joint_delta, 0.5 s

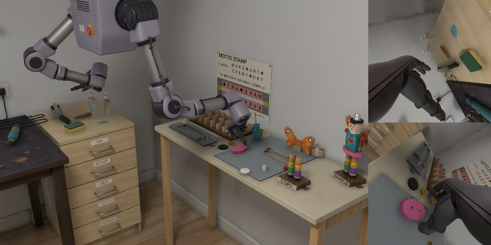R joints 2 14 86 54 -62 -98, 481 -271 863, 43 -4 -90, 20 98 5, 44, tips 15 6 124, 24 86 126, 5 43 74, -11 40 66, -27 38 59. L joints -55 15 122 -48 -92 32, 23 484 1012, -69 59 -42, -71 -66 24, 96, tips 15 12 123, 26 -105 124, 5 -106 125, -16 -106 122, -40 -102 103. Torso joints 788. Base. Camera -693 -1584 1643, 51 77 -37, 83 -56 -3

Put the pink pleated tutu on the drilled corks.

R522490412526531437501t500499500i499501500m500500500r500500500l500500500 B500500500
